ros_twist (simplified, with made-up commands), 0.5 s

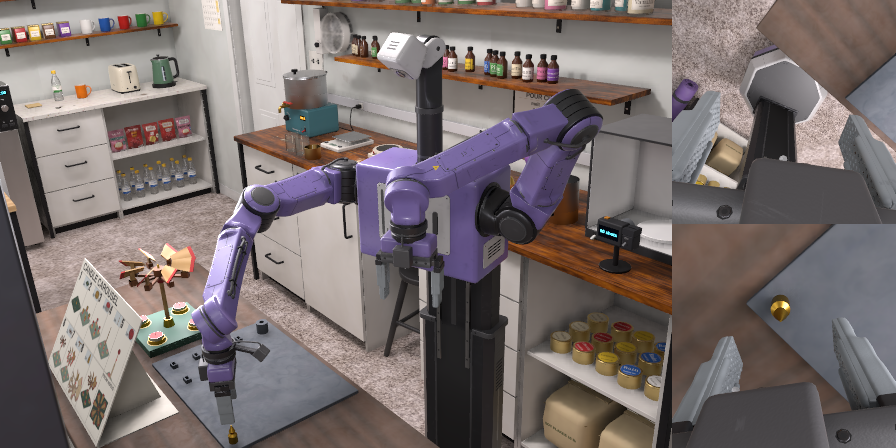R 638 -139 100, -1 0 -100, -72 -69 1, 72. L 424 184 357, 0 0 -100, 25 -97 0, 94. Base. Camera 1396 832 987, -71 -60 -38, -62 78 -7

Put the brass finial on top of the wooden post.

right_twist: {linear: {x: 0.001, y: 0.001, z: -0.021}, angular: {x: 0.00, y: 0.00, z: 0.00}}
right_gripper: {position: 0.072}
left_twist: {linear: {x: 0.000, y: 0.000, z: 0.000}, angular: {x: 0.00, y: 0.00, z: 0.00}}
left_gripper: {position: 0.094}
cmd_vel: {linear: {x: 0.000, y: 0.000}, angular: {z: 0.000}}
